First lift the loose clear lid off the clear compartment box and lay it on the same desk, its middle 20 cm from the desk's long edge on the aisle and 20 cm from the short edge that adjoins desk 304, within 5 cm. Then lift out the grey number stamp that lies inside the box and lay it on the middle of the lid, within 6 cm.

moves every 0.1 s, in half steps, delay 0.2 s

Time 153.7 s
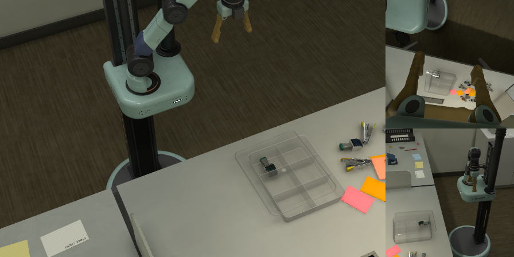C550 R525786584500600500592500540100e483754579

hold
R499504492501500496500
R500514480502502491494
R499526462505504484500
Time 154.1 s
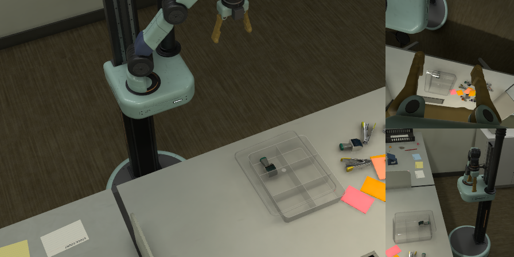C550 R526786584500600500592500540100e483754579

R498536443505504476500
R498544430508506470495
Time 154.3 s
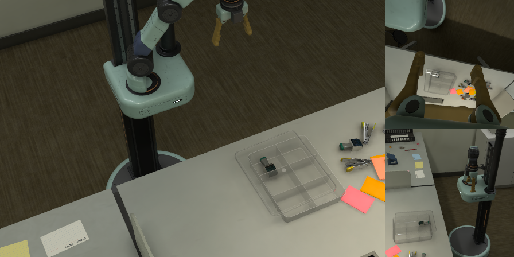C550 R526788582504600501592496539094e479752577

R499550423508508466500
R499552419507508465495
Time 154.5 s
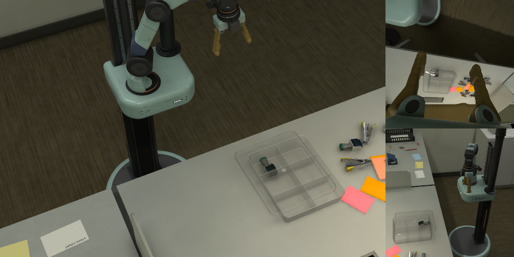C550 R526793575513599504592486538090e471748575

R499554419507506465500
R499554419508506463495
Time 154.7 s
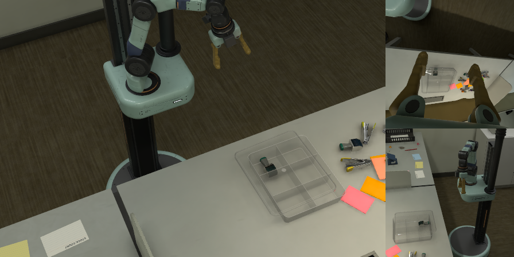C550 R526798567526596507590473534085e462746573

R501554417508508463500
R500552414507510465495
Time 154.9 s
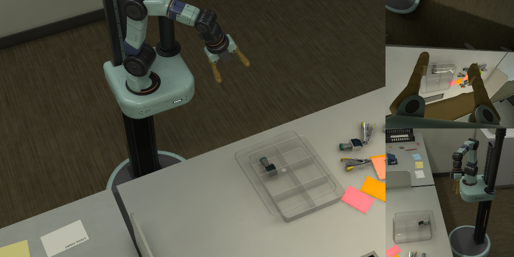C550 R526804559538592510586461531080e457745573

R499552413507508465500
R499554413507508465495
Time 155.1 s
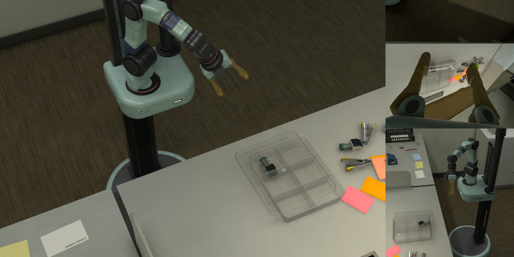C550 R526810550550585512581448527075e456745573

R499554413507510465500
R500554414507510465495
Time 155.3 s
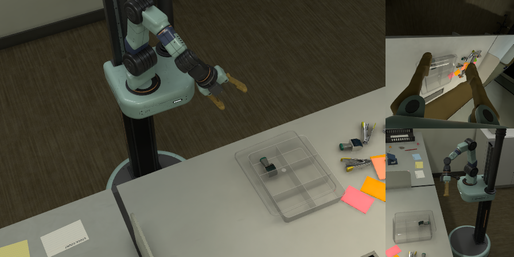C550 R526815542561578514574437523070e458746569

R499552413505510464500
R499550413505508464495
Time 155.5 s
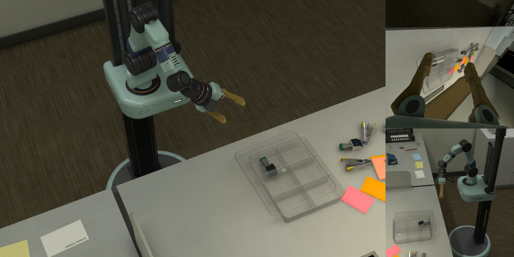C550 R525821533571569514567428518065e462748561

R499550413505508464500
R499552413508510463495
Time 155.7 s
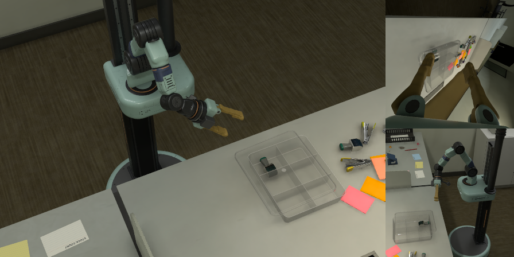C550 R525826524580559514557419514060e464752550

R500552414508510463500
R498548420506508466497
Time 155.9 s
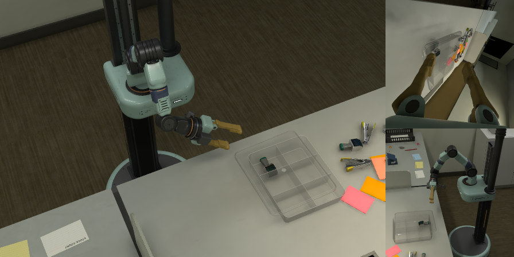C550 R525832515587548513547412511055e465760539

R498540430505506471500
R499530446504506478500
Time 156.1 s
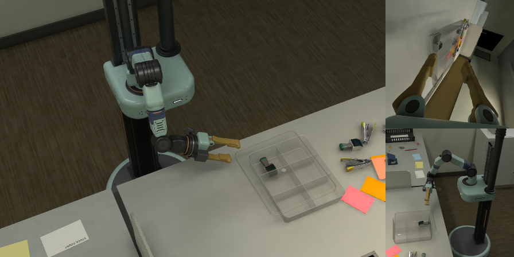C550 R525837506593536512535407506051e464771529

R500520464504506485500
R500512480502504491500
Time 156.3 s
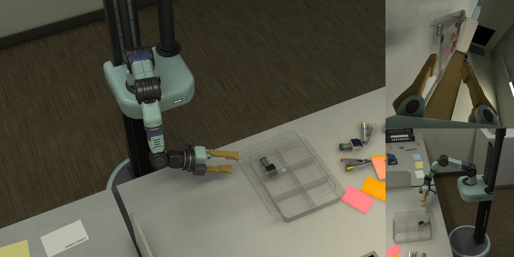C550 R525841500596526511526404504051e463782524

hold
hold
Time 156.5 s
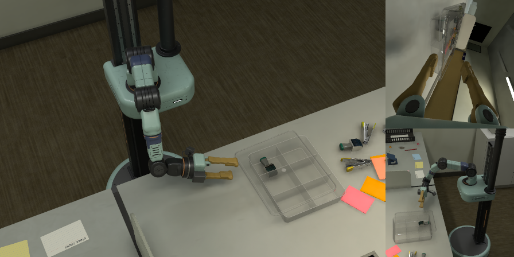C550 R525843497597522510522402502051e462789522

hold
R512510501
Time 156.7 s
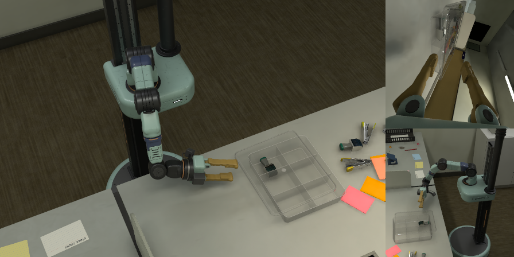C550 R525844496597521509521402502051e462791521

R526522500
R538530499
R546532500
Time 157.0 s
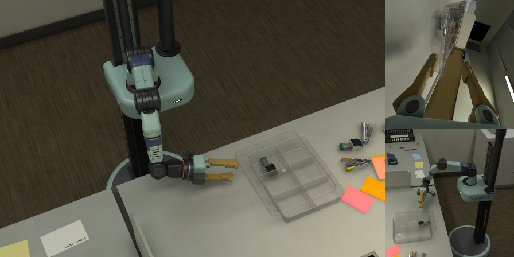C550 R525844496597521509521402502051e462792521

R549524502
R545512504500500500487
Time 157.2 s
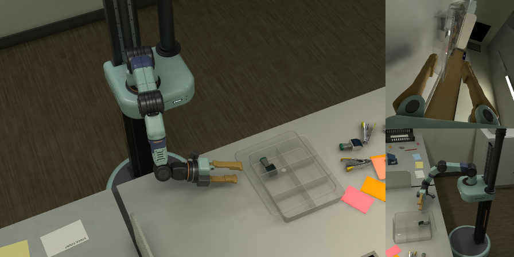C550 R529847496597521510521402502051e465795521

R536506502
R526502502
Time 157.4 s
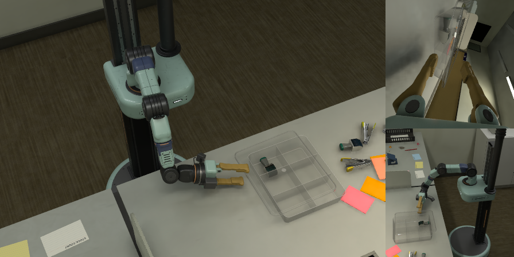C550 R535850496597521510521402502051e468799522

hold
R503500500
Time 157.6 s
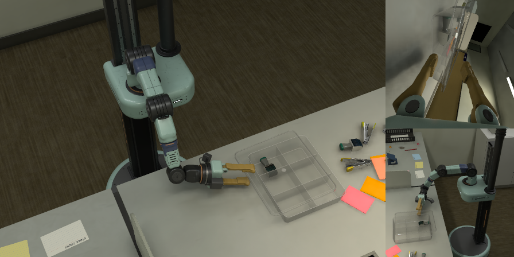C550 R539851497597521510521402502051e470800523

hold
R500500500500500500462
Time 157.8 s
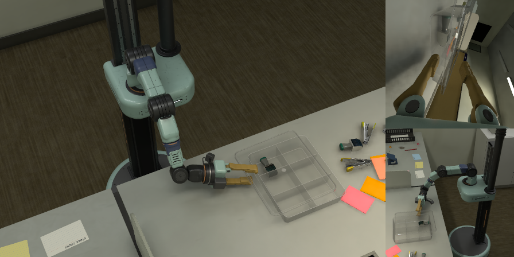C550 R540851497597521510521402502038e471800523

hold
hold
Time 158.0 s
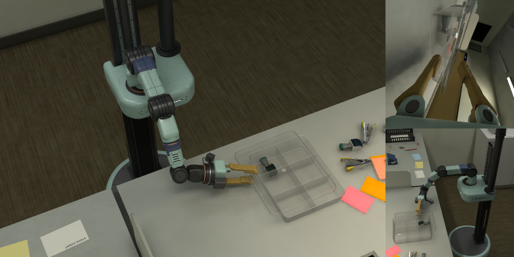C550 R540851497597521510521402502038e471801523

hold
R500500500500500500500
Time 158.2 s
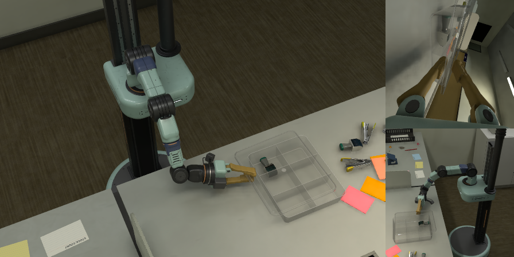C550 R540851497597521510521402502009e471800523

R500488500500500497500
R500470500502500491500
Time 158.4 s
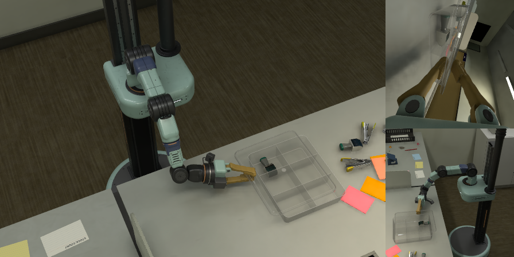C550 R540850497598520510520402502009e471801523

R500446500501500486500
R500430500500500480500
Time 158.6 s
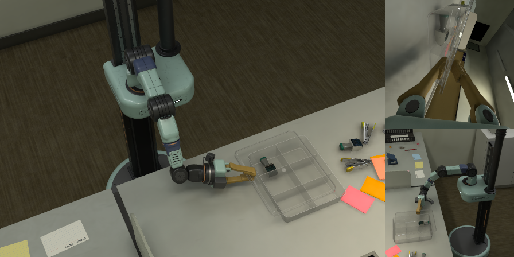C550 R540849497598518509518402502008e471800523

R500426500500498477500
R498434499500498480500
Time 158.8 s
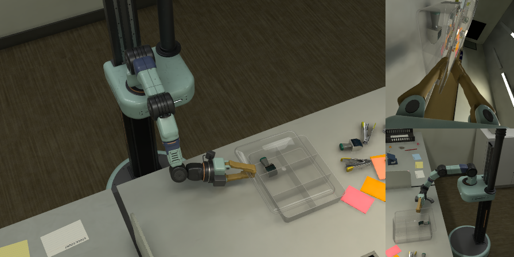C550 R540844497599513509513401501005e471798523

R498450499501500486500
R499468502501500488500
